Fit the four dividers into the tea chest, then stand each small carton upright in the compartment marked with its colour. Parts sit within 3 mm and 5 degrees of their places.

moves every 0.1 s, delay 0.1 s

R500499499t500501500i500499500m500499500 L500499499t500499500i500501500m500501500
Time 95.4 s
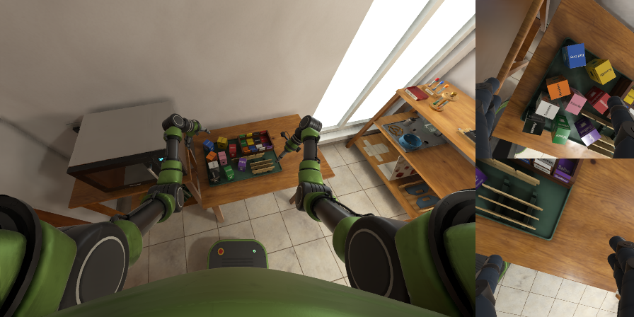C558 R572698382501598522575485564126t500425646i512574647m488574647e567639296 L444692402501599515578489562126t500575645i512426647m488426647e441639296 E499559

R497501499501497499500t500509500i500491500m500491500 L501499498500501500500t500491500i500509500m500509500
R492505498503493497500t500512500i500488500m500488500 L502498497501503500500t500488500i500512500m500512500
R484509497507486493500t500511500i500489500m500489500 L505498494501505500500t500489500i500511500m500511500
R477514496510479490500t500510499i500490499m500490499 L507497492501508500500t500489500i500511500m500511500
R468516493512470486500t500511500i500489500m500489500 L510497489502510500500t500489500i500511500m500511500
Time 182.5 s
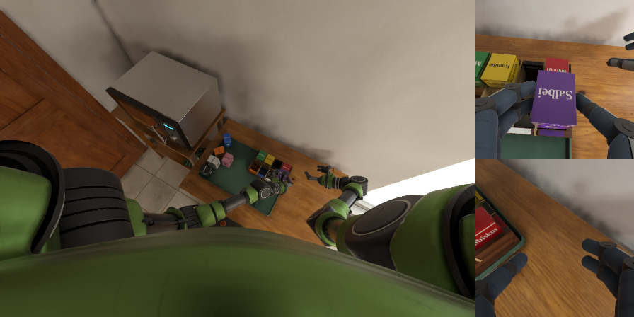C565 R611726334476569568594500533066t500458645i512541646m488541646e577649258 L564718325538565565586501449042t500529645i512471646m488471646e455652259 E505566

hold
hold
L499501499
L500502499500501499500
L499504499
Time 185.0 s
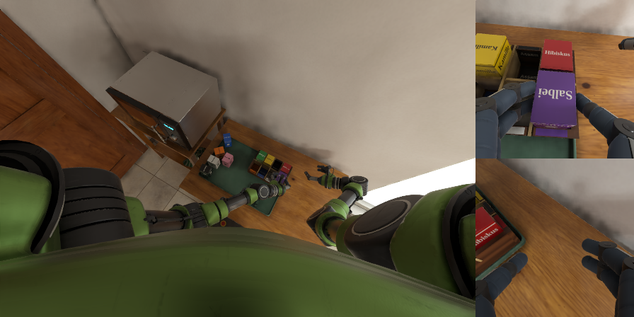C565 R611726334476569568594499533066t500458645i512541646m488541646e577649258 L564730324539565565586500448042t500529645i512471646m488471646e461651262 E505566

hold
hold
hold
hold
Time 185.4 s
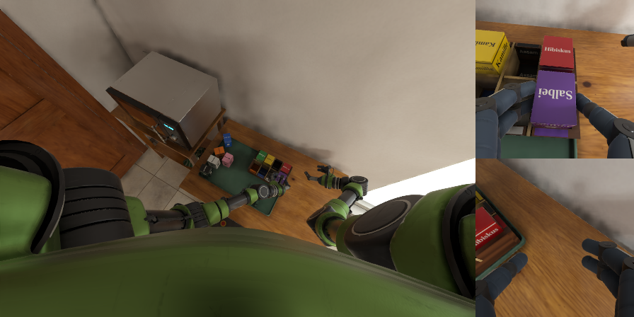C565 R611726334476569568594499533066t500458645i512541646m488541646e577649258 L564731324539565565586500448042t500530645i512471646m488471646e462651262 E505566

L499500499t500496499i500503500m500503500
L499499499t500499500i500501500m500501500
Lt500501500i500499500m500499500
L499496499t500502500i500498500m500498500
L498484500t500503500i500496500m500496500
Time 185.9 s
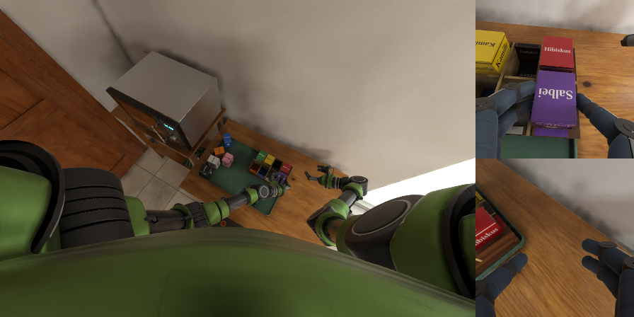C565 R611726334476569568594499533066t500458645i512541646m488541646e577649258 L564731324539565565586500448044t500531646i512470647m488470646e462651262 E505566

L494471503500498500500t500505500i500495500m500495500
L482466514500495500500t500505500
L469468525501492500500m500497500
L457479536501489500500
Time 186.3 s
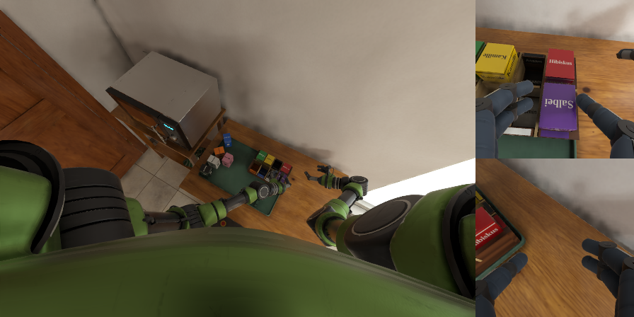C565 R611726334476569568594499533066t500458645i512541646m488541646e577649258 L562723326537565566587500450053t500536646i512465647m488466646e458651260 E505566

L450488542501487499500i500499500
L447496545501486499500
L446499545501485500500
L446499545501485500500
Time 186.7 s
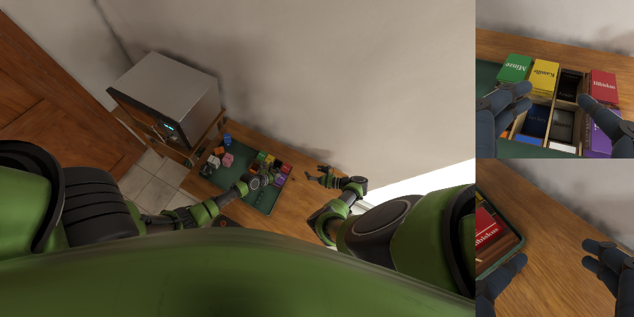C565 R611726334476569568594499533066t500458645i512541646m488541646e577649258 L547719340529565570593500462055t500537645i512465647m488465646e451652257 E505566

L446500545501485500500
L446499546501486500500
L446499546501486500500
L445500546501486500500
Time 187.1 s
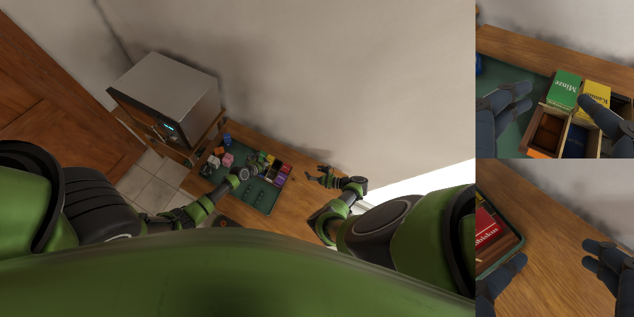C565 R611726334476569568594499533066t500458645i512541646m488541646e577649258 L530720354518565574597500477055t500537645i512464647m488465646e450652256 E505566

L445500546501485500500
L446500546501485500500
L446499545501485500500
L446499545501485500500
